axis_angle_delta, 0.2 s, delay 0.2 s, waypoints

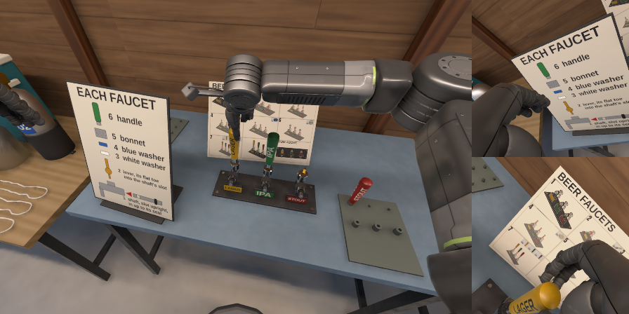R 519 -82 257, -1 -1 -100, 99 -13 -1, 28, tips 9 26 124, 24 70 126, 5 69 125, -10 43 56, -22 42 51. L 342 271 423, 0 -1 -100, -100 0 0, 96, tips 15 12 123, 21 -106 124, 4 -106 125, -13 -107 122, -28 -104 102. Base. Head -9 45. Camera 72 -11 619, 69 -11 -71, -16 -99 0

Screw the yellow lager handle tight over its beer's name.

right position: 0.0 -0.1 0.0; rotation: 0.02 -0.03 1.00 22.3; gripper: 3.2; thumb: 0.0 -0.1 0.0; index: 0.0 0.2 0.0; middle: 0.0 0.1 0.0; ring: 0.0 0.0 0.1; little: 0.0 0.0 0.0
left position: 0.0 -0.1 0.0; rotation: 0.99 0.13 -0.04 0.3
base: 0.0 0.0 0.0
head: -0.6 -0.1
